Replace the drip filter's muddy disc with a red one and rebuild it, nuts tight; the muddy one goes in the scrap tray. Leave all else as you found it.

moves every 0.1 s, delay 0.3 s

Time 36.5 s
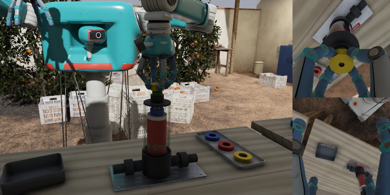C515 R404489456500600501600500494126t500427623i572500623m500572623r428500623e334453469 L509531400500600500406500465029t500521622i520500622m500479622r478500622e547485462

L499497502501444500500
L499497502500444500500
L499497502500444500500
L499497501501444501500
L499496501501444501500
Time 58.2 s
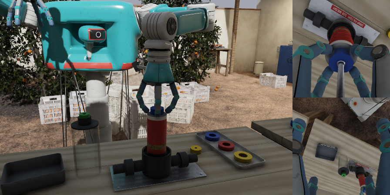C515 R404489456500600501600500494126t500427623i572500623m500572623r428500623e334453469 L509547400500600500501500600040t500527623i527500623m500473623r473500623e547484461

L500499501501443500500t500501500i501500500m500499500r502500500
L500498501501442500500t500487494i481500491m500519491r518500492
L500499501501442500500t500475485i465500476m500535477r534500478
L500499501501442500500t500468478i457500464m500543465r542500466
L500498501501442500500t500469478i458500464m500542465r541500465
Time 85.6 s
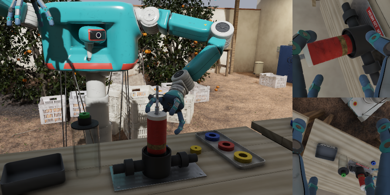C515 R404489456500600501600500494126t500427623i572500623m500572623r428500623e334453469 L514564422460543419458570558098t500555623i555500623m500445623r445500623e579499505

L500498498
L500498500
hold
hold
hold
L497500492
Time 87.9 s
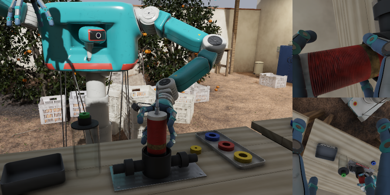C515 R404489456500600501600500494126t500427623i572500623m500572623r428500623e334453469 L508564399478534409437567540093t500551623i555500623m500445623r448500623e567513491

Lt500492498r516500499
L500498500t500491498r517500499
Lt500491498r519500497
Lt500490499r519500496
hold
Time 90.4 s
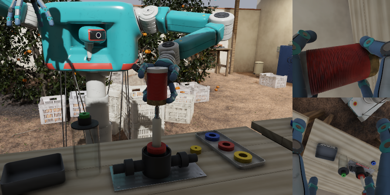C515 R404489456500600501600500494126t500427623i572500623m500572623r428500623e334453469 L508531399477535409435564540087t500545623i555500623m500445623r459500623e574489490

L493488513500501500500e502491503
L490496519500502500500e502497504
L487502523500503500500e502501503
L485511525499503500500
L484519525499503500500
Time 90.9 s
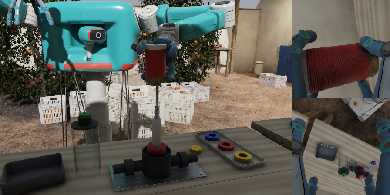C515 R404489456500600501600500494126t500427623i572500623m500572623r428500623e334453469 L507518401476535410435564542087t500545623i555500623m500445623r459500623e575480492

L484527523500504501500
L484535520500504501500
L484543516500504500500e495535498
L485549514500505500500e492538499
L485552513500505500500e490541501
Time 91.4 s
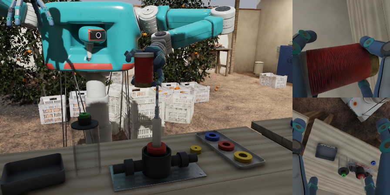C515 R404489456500600501600500494126t500427623i572500623m500572623r428500623e334453469 L498527414471535411438564546087t500545623i555500623m500445623r459500623e576486493

L485552512500504500500e488542503
L484552513500503500500e486542506
L484551515500503500500e484541508
L485548515500503500500e484537509
L488542513500503500500e485531509
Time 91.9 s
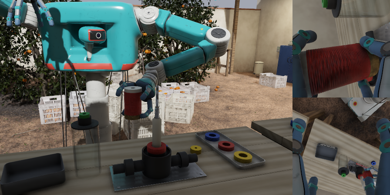C515 R404489456500600501600500494126t500427623i572500623m500572623r428500623e334453469 L489555421463535414442564551087t500545623i555500623m500445623r459500623e571508493

L493534508e488524508
L497525504e490517506
L499516502
L500509501
L500505501
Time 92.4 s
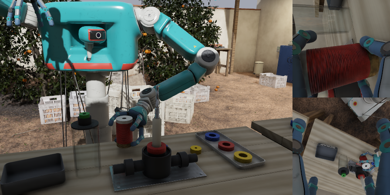C515 R404489456500600501600500494126t500427623i572500623m500572623r428500623e334453469 L482580428459535416445564554087t500545623i555500623m500445623r459500623e563527498

L500503500
hold
Lt500499501r499500500
Lr499500499
Lt500497501r498500499
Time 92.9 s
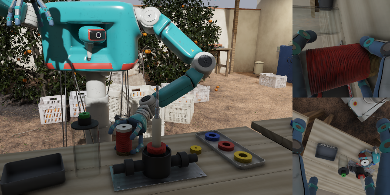C515 R404489456500600501600500494126t500427623i572500623m500572623r428500623e334453469 L482586428459535416445564554087t500545623i555500623m500445623r459500623e560531499

Lt500497501r500500499
L501499501t500499500
L501498501t500501499i501500500m500499500r500500501
L501498501t500502499i503500500m500497500r498500501
L500497501t500502499i502500500m500498500
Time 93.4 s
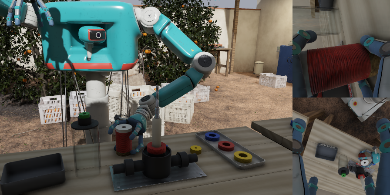C515 R404489456500600501600500494126t500427623i572500623m500572623r428500623e334453469 L482586428459535416445564554089t500546624i555500623m500445623r458500623e560530499

L500496501i499500500m500501500r499500500
L500495501t500501500i496500500m500504500
L500495500i495500500m500505500
L501494502
L505493510
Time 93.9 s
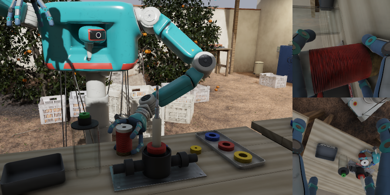C515 R404489456500600501600500494126t500427623i572500623m500572623r428500623e334453469 L482586429459535416445564554093t500549623i557500623m500443623r455500624e561530499

L510494521e512493512
L515493532t500502500r493500500e517490519
L521492538500499500500e520487525
L529490534502495499500e521482525
L538489525504491498500r497500499e521476521
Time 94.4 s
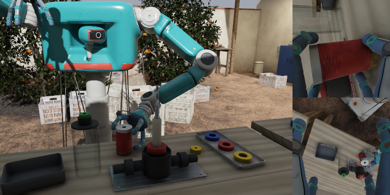C515 R404489456500600501600500494126t500427623i572500623m500572623r428500623e334453469 L484583431459535416445564554089t500550623i553500623m500447623r455500624e564528502

L549490513507488497500e521469515
L557491503508485497500e520464511
L560492499509484497500e516462508
L560493498509484497500e513462506
L560494497509484498500e511462505
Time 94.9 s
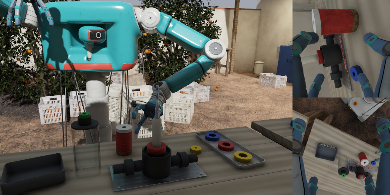C515 R404489456500600501600500494126t500427623i572500623m500572623r428500623e334453469 L503579448470542414440562551091t500552623i552500623m500448623r448500623e576515514

L560495497509484498500e508464504
L561496498509484499500e505466503
L560497498508485500500
L557498497508485500500
L551499497508486500500
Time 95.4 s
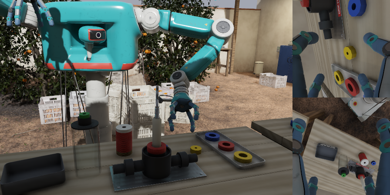C515 R404489456500600501600500494126t500427623i572500623m500572623r428500623e334453469 L538576447499557418429557541091t500552623i552500623m500448623r448500623e583494517

L537501496505490501500
L523503496503493501500
L511502498
L503500499501499500500
L500499501
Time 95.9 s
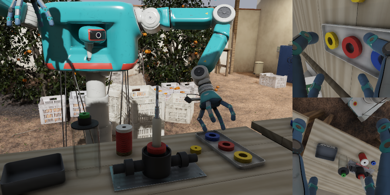C515 R404489456500600501600500494126t500427623i572500623m500572623r428500623e334453469 L566575445518568428420552529091t500552623i552500623m500448623r448500623e584482518

hold
L500500500
L501503494
L502507489
L503509486
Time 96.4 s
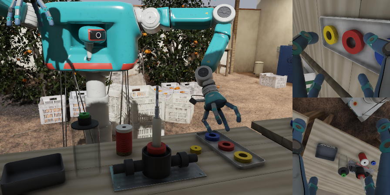C515 R404489456500600501600500494126t500427623i572500623m500572623r428500623e334453469 L570576444520569431418551527091t500552623i552500623m500448623r448500623e584482518

L503509485
L503510485e498519497
L503510486e498520499
L503509488e498515498
L502506489
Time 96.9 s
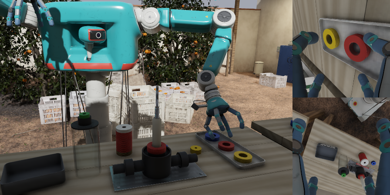C515 R404489456500600501600500494126t500427623i572500623m500572623r428500623e334453469 L571580439520569431418551527091t500552623i552500623m500448623r448500623e583487515

L501503494
L501500499
hold
hold
Lt500493500r502500500
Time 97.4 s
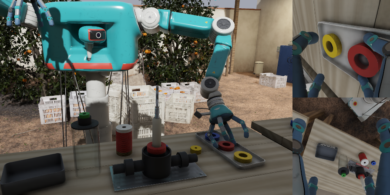C515 R404489456500600501600500494126t500427623i572500623m500572623r428500623e334453469 L573585432520569431418551527091t500552623i552500623m500448623r449500623e582495514

Lr515500500
hold
hold
Lt500497500
Lt500493500
Lt500490499
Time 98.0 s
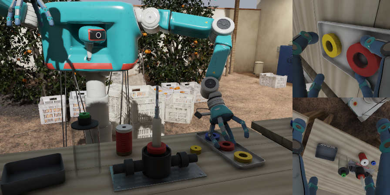C515 R404489456500600501600500494126t500427623i572500623m500572623r428500623e334453469 L573585432520569431418551527086t500547623i552500623m500448623r457500623e582495514

Lt500488499
Lt500487498
hold
hold
hold
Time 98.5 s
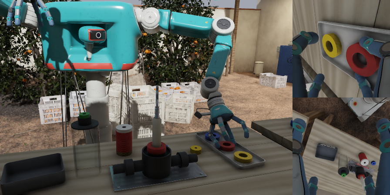C515 R404489456500600501600500494126t500427623i572500623m500572623r428500623e334453469 L573585432520569431418551527083t500544623i552500623m500448623r456500624e582495514

L500492500
L499485500
L497480500500501499500
L492475500500503499500
L481468497500505500500
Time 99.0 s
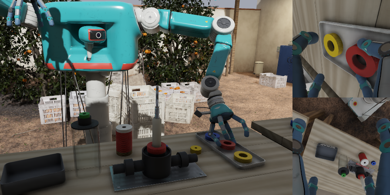C515 R404489456500600501600500494126t500427623i572500623m500572623r428500623e334453469 L573583432520569431418551527080t500541623i552500623m500448623r454500624e582494514

L468461494500508500500
L460458492500510500500
L456458491500511500500
L454458490500512500500
L454457490500513500500
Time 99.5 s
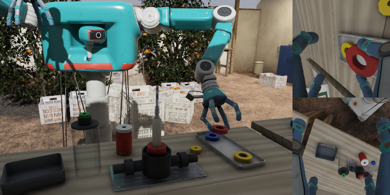C515 R404489456500600501600500494126t500427623i572500623m500572623r428500623e334453469 L562567430514569429421551534080t500541623i552500623m500448623r454500624e583483514

L454457490500514500500
L455457490500514500500
L455458490500512500500e494491483
L454458490500511501500
L458460489500510501500
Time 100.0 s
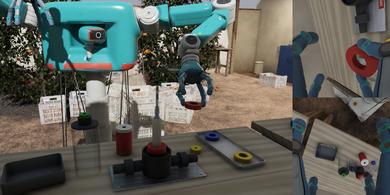C515 R404489456500600501600500494126t500427623i572500623m500572623r428500623e334453469 L536544424497569428432551552080t500541623i552500623m500448623r453500624e582475510

L464464487500508500500
L476472487500504500500
L487480489500502500500
L495489494
hold
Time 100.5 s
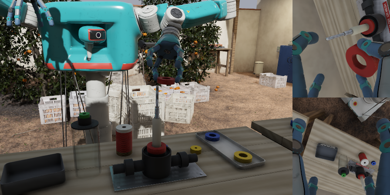C515 R404489456500600500600500494126t500427623i572500623m500572623r428500623e334453469 L513523417484569430442551564080t500541623i552500623m500448623r453500624e578472500

hold
L500499501
L499499499
L498499489
L496498478
L493498466
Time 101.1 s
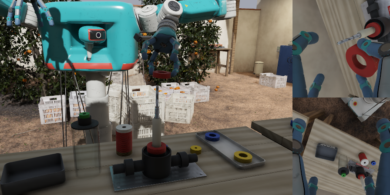C515 R404489456500600501600500494126t500427623i572500623m500572623r428500623e334453469 L511519415483569430443551564080t500541623i552500623m500448623r453500624e577472496

L491501460
L493512470
L496525484
L499535495e495519494
L500540500e498518498
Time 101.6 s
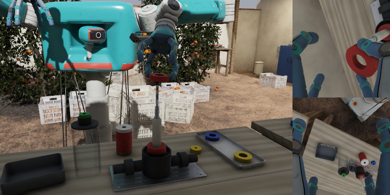C515 R404489456500600500600500494126t500427623i572500623m500572623r428500623e334453469 L508520401483570430443551564080t500541623i552500623m500448623r453500624e571478486

L500538501
L500533501
L501525501
L500523502
L500527501
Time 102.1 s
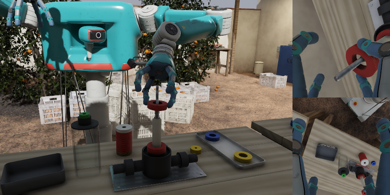C515 R404489456500600501600500494126t500427623i572500623m500572623r428500623e334453469 L507537396483570430443551564080t500541623i552500623m500448623r453500624e568488482

L500534501
L500533501
L500527500
L500518501
L501510501
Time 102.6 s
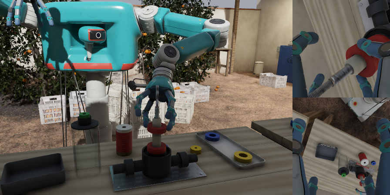C515 R404489456500600501600500494126t500427623i572500623m500572623r428500623e334453469 L507556396483570430443551564080t500541623i552500623m500448623r453500624e566498482

hold
L500500501
hold
hold
hold
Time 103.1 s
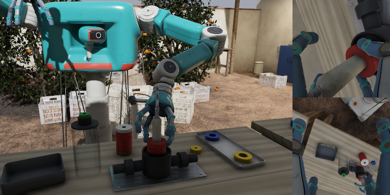C515 R404489456500600501600500494126t500427623i572500623m500572623r428500623e334453469 L507565396483569430443551564080t500541623i552500623m500448623r454500624e565505482

L500500501500500501500t500503501r508500500
L500499500t500501500r503500500
L500498500i501500500m500499500r499500500
L500497501t500499499i503500500m500497500r496500500
L500496501t500501500i504500500m500496500r495500500e501495499
L500495501t500503500i505500500m500495500r495500500
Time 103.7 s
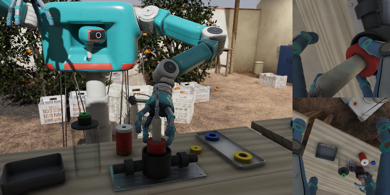C515 R404489456500600501600500494126t500427623i572500623m500572623r428500623e334453469 L507565396483569430443551564083t500544623i552500623m500448623r455500624e565505482

L500494500t500513500i506500500m500493500r492500500
L500494502t500511500i503500500m500497500r495500500
L502493510t500508500i499500500m500501500
L505493520i496500500m500504500
L508492530i497500500
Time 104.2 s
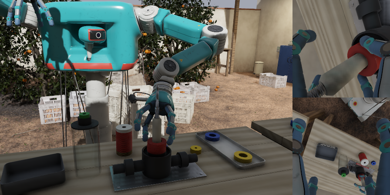C515 R404489456500600501600500494126t500427623i572500623m500572623r428500623e334453469 L507564396483569430443551564092t500547623i557500623m500443623r448500624e565503482

L508492537
L502497542496502501500
L494505544492504502500e514509531
L485513545488506504500e509523534
L478518545485508505500e503537539
